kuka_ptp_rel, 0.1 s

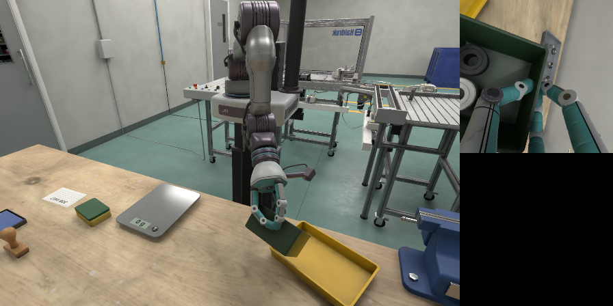R joints -31 61 109 -44 37, 516 278 1047, 70 42 -58, 71 -27 65, 0, tips 0 -10 121, 1 1 121, -5 3 119. Torso joints 828. Camera 879 370 1382, -80 -41 -44, -45 89 -2

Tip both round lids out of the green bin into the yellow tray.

PTP_REL {A1 -1.56, A2 0.46, A3 -2.35, A4 1.07, A5 -5.05}
GRIP(26.1)
